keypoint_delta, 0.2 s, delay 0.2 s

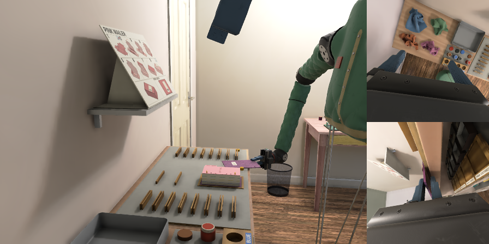R 383 563 1571, -87 0 -49, -1 100 0, 15. L 38 -32 287, -36 93 1, 5 0 100, 110. Base. Camera 573, 0 21 98, 100 1 0

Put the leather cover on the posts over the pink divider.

R500498500500515499500485499 L500500500
